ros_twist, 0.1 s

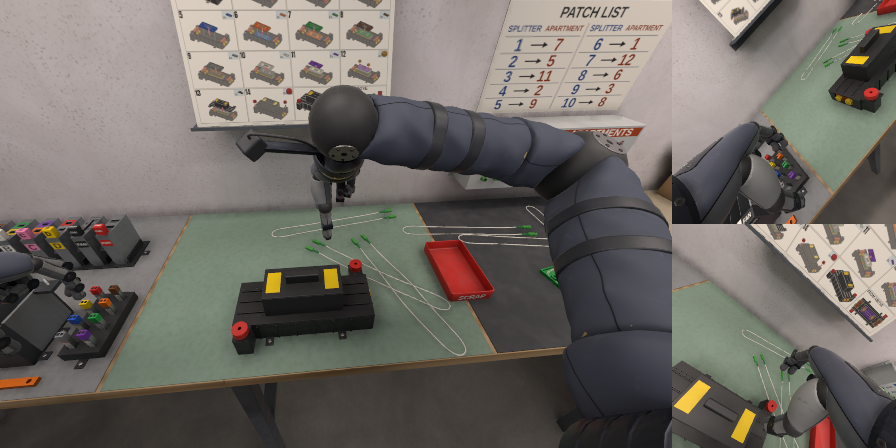R 501 -148 227, 0 0 -100, 97 -25 0, 72, tips 15 3 125, 24 88 126, 6 91 125, -10 40 66, -21 39 60. L 477 277 180, 0 1 -100, -85 52 0, 72, tips 15 -3 125, 24 -88 126, 6 -91 125, -10 -40 66, -21 -39 60. Base. Head -20 39. Camera 130 -30 519, 73 -27 -62, -35 -94 0

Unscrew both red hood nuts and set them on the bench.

right_twist: {linear: {x: 0.010, y: -0.119, z: -0.130}, angular: {x: 0.00, y: 0.01, z: -0.80}}
right_gripper: {position: 0.051}
right_thumb: {thumb_x: -0.001, thumb_y: 0.037, thumb_z: 0.002}
right_index: {index_x: 0.000, index_y: -0.021, index_z: 0.000}
right_middle: {middle_x: 0.000, middle_y: -0.033, middle_z: 0.000}
right_ring: {ring_x: 0.000, ring_y: 0.000, ring_z: 0.000}
right_little: {little_x: 0.000, little_y: 0.000, little_z: 0.000}
left_twist: {linear: {x: -0.038, y: -0.227, z: -0.032}, angular: {x: -0.06, y: 0.04, z: -1.42}}
left_gripper: {position: 0.051}
left_thumb: {thumb_x: 0.000, thumb_y: -0.037, thumb_z: 0.002}
left_index: {index_x: 0.000, index_y: 0.021, index_z: 0.000}
left_middle: {middle_x: 0.000, middle_y: 0.033, middle_z: 0.000}
left_ring: {ring_x: 0.000, ring_y: 0.000, ring_z: 0.000}
left_little: {little_x: 0.000, little_y: 0.000, little_z: 0.000}
cmd_vel: {linear: {x: 0.000, y: 0.000}, angular: {z: 0.00}}
head: {pan: 0.00, tilt: 0.00}
